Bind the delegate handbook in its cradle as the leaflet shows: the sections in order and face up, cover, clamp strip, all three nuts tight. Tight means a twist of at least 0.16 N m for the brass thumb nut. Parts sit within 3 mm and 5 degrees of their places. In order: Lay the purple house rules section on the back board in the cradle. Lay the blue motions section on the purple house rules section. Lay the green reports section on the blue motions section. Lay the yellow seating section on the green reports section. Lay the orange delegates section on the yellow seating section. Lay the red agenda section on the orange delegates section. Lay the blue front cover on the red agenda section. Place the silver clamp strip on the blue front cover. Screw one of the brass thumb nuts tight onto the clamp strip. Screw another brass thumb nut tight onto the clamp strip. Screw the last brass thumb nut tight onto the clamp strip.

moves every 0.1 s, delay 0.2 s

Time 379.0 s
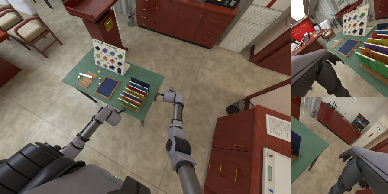C567 R551707340500600500543500590096t515488623i526605624m505606625r484606622l460602603e541633239 L441702300504600505572501431096t515512623i526395624m505394625r484394622l460398603e400643220

hold
B500502503
B500507511
B499515522
B498524533
B497531543
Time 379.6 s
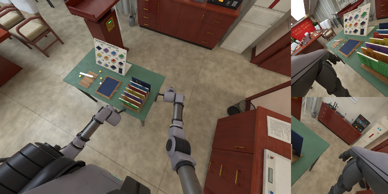C567 R551707339500600500543500590096t515488623i526605624m505606625r484606622l460602603e542633238 L441702300504600505572501431096t515512623i526395624m505394625r484394622l460398603e401643220

B497537553
B496543562
B495547568
B494552575
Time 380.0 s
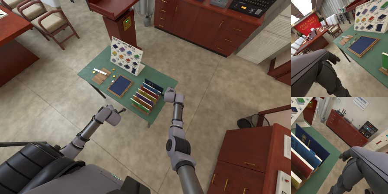C567 R551707340500600500543500590096t515488623i526605624m505606625r484606622l460602603e544633237 L441702300504600505572501431096t515512623i526395624m505394625r484394622l460398603e403643221

B493555579
B493557583
B493558583
B493557583
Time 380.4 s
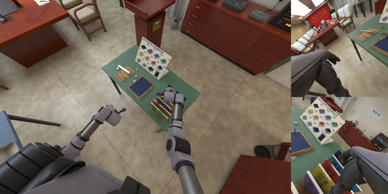C567 R551707340500600500543500590096t515488623i526605624m505606625r484606622l460602603e545633236 L441702300504600505572501431096t515512623i526395624m505394625r484394622l460398603e403643221

B493555580
B494553576
B495551573
B495546567
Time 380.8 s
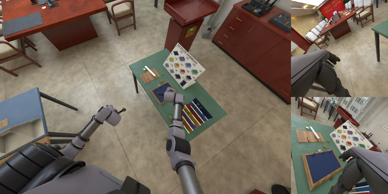C567 R551707340500600500543500590096t515488623i526605624m505606625r484606622l460602603e545633236 L441702300504600505572500431096t515512623i526395624m505394625r484394622l460398603e403643221

B496541559
B497534549
B498528540
B498520529
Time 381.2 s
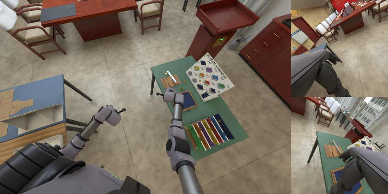C567 R551707339500600500543500590096t515488623i526605624m505606625r484606622l460602603e544633237 L440702300504600505572500431096t515512623i526395624m505394625r484394622l460398603e402643221

B499512518
hold
hold
hold
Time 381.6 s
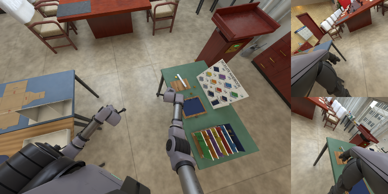C567 R551707339500600500543500590096t515488623i526605624m505606625r484606622l460602603e541633239 L440702300504600505572501431096t515512623i526395624m505394625r484394622l460398603e400643220

hold
hold
hold
hold
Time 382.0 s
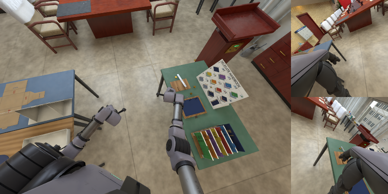C567 R551707340500600500543500590096t515488623i526605624m505606625r484606622l460602603e541633239 L441702300504600505572501431096t515512623i526395624m505394625r484394622l460398603e400643220

hold
R502501499500501500500
R506502499501503500500
R510503498502505499500
R513505497503506499500
R517506495505508499500
R521507494506510499500
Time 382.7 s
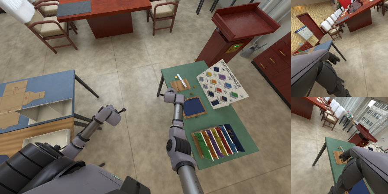C567 R553708339501600501547499588096t515488623i526605624m505606625r484606622l460602603e542634238 L441702300504600505572501431096t515512623i526395624m505394625r484394622l460398603e400643220

R523507493507511499500
R526507492508512499500
R530507490509513499500
R532508489510514499500
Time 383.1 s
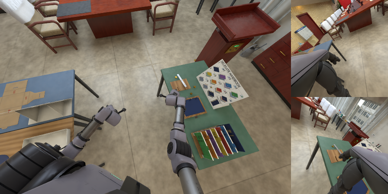C567 R561711337502600509558491581096t515488623i526605624m505606625r484606622l460602603e543636235 L441702300504600505572501431096t515512623i526395624m505394625r484394622l460398603e400643220

R534506488512514499500
R536506485514514499500
R536505483515513499500
R537503482516512499500
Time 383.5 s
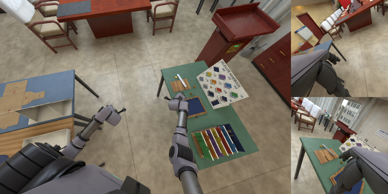C567 R574713334506597523572480566096t515488623i526605624m505606625r484606622l460602603e546640229 L441702300504600505572501431096t515512623i526395624m505394625r484394622l460398603e400643220

R536501481518511500500
R534500479518509501500
R533499477519508502500
R532496476519506503500
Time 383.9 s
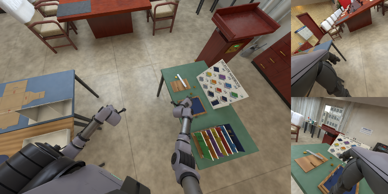C567 R589714327512590543582466547096t515488623i526605624m505606625r484606622l460602603e549644221 L441702300504600505572501431096t515512623i526395624m505394625r484394622l460398603e400643220

R529495474519504504500
R526495473519501505500
R522495473518499506500
R518494472516498508500
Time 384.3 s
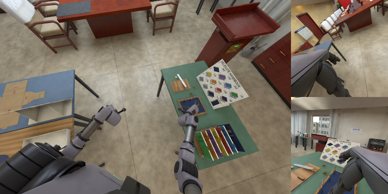C567 R603713318513576564587460530096t515488623i526605624m505606625r484606622l460602603e552648210 L441702300504600505572501431096t515512623i526395624m505394625r484394622l460398603e400643220

R516494471514497510500
R514495469513495512500
R512495469511494512500e507502470
R510494468508493513500e507502468
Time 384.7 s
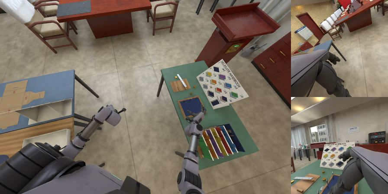C567 R610710307503560580590464523096t515488623i526605624m505606625r484606622l460602603e556651198 L440702300504600505572501431096t515512623i526395624m505394625r484394622l460398603e400643220

R508493467505493514500e508500468
R508492467502492513500e509498467
R507491466499492512500
R507488466495491511500
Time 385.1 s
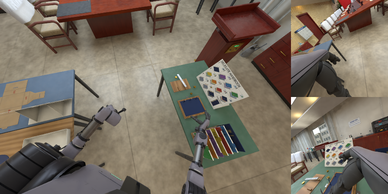C567 R614707294485549586593478529096t515488623i526605624m505606625r484606622l460602603e559652186 L441702300504600505572501431096t515512623i526395624m505394625r484394622l460398603e400643220

R507485465491491509500
R508482465488492506500
R508480465485494502500
R509476466483496499500
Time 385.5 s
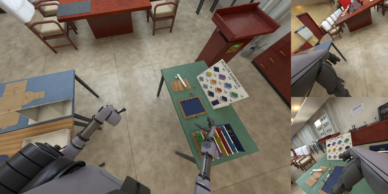C567 R616703279467552579591495542096t515488623i526605624m505606625r484606622l460602603e564650171 L441701300504600505572501431096t515512623i526395624m505394625r484394622l460398603e400643220

R510473468483498496500
R510471472484501494500
R510468475486503492500
R509467477488505490500
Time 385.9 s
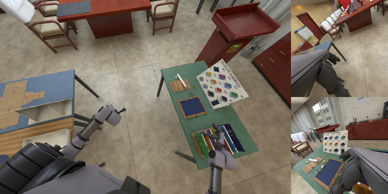C567 R620694264463568563588505547096t515488623i526605624m505606625r484606622l460602603e570644156 L441702300504600505572500431096t515512623i526395624m505394625r484394622l460398603e400643220

R508467481490506490500
R507466484492507490500
R506465487495507490500
R504468489497506491500
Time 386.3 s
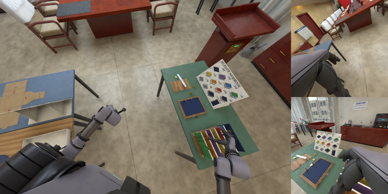C567 R624681254476583551591501540096t515488623i526605624m505606625r484606622l460602603e576637146 L441702300504600505572501431096t515512623i526395624m505394625r484394622l460398603e400643220

R503471491499506492500
R502472493500506492500
R501476494500505493500
R500480496501504494500
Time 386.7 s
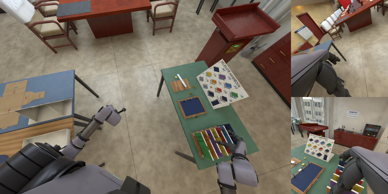C567 R627667249493588548594491531096t515488623i526605624m505606625r484606622l460602603e581630140 L441702300504600505572501431096t515512623i526395624m505394625r484394622l460398603e400643220

R500485497501503496500
R499491498501502498500
R500495499
hold
